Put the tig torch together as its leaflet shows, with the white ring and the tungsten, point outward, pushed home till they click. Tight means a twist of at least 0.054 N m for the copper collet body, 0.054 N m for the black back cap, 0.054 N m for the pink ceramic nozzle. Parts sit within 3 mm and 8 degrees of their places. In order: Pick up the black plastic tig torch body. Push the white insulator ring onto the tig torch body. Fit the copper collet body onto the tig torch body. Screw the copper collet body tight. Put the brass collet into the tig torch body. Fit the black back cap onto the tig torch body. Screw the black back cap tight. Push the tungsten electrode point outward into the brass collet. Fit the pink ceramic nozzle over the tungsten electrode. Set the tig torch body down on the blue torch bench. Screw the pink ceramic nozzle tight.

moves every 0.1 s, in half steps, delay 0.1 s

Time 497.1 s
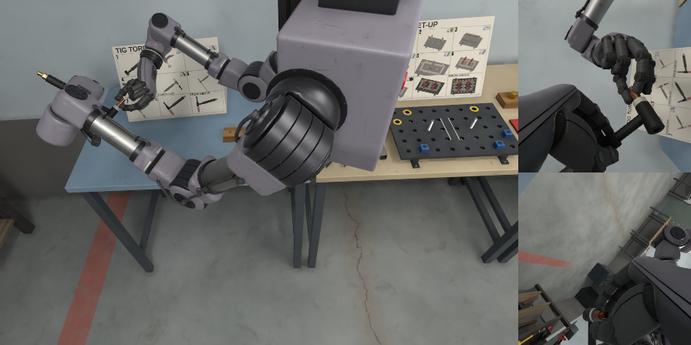C551 R390650441416520449554537425019t515530625i522564625m505564626r489540566l473538559e488647452 L372641434448560561451537421015t515470624i522440625m505440625r488441622l470445609e454648363

Lr499504498
Lr499504498
Rt500502500i500499500m500498500 Lr499503499
R498500499t500506500i500495500m500494500
R498502499497500501500
Rt500505500i500495500m500494500 Lr499503499
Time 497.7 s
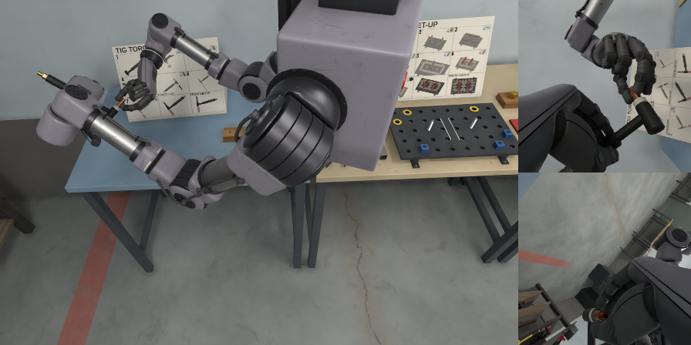C551 R390650441416520449554538425016t515532625i522563625m505562626r489540566l473538559e488647451 L372641434448560561451537421015t515470624i522440625m505440625r488441621l470445609e454648363

R502502501498502499500t500505500i500495500m500494500 Lr499503499
R500500500496502495500t500501500i500495500m500494500 Lr499504499
R500498500492504490500m500499499 Lr499504499
R500498500491504489500t501508498i500498499m500497498 Lt506461481r499504499
R498500499492504490500t502515495i500497498m500495497r500500497l500500498
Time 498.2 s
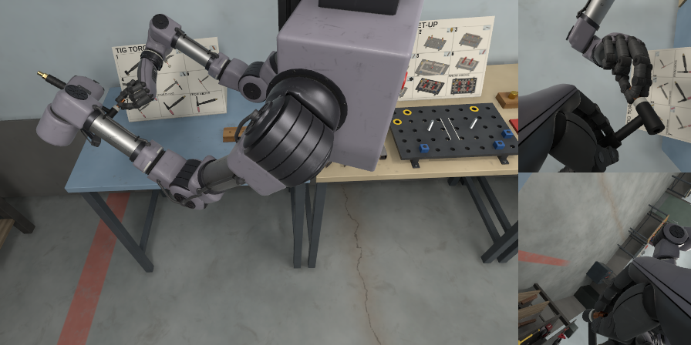C551 R390650441416521450554533423007t515534625i521556626m505555626r489540566l473538559e488647452 L372641434448560561451537421015t515470624i522440625m505440625r488441622l470445609e454648363

R500500500502500501500t502516495i500496498m500493497
Rr500500497l500500497 Lr499504499
Ri500495498m500492496r500500497 Lr499504499
Rl500500498 Lr499504499
Rr500500497l500500498 Lt505461481r499504498
